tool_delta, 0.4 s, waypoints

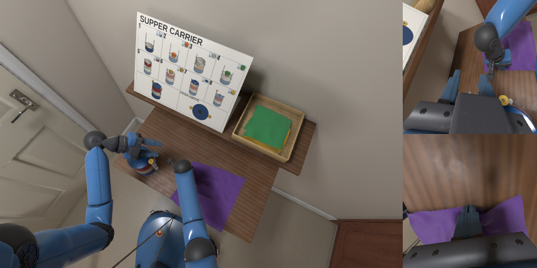R -63 1023 193, 0 100 0, 47 0 88, 2. L -170 762 263, 84 54 6, -36 64 -68, 39. Base. Camera 1037, 2 92 40, 100 -2 0

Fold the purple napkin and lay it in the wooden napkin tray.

R499500485500500500501 L500500500 B500500500
